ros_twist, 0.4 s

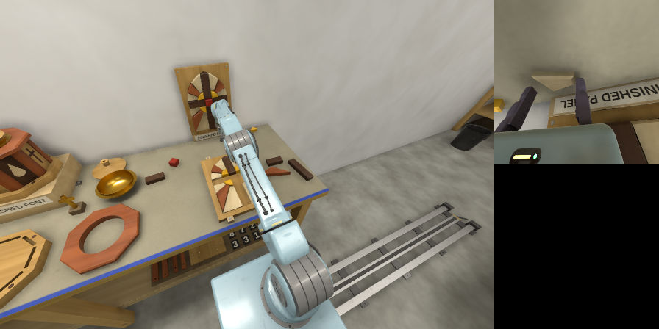R 819 -30 869, 21 -2 -98, 9 100 0, 66. Base. Head -22 45. Camera 16 153 1457, 65 -27 -71, -38 -92 0

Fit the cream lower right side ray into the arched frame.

twist: {linear: {x: 0.000, y: 0.002, z: -0.017}, angular: {x: 0.00, y: 0.00, z: 0.00}}
gripper: {position: 0.050}
cmd_vel: {linear: {x: 0.000, y: 0.000}, angular: {z: 0.000}}
head: {pan: 0.00, tilt: 0.00}
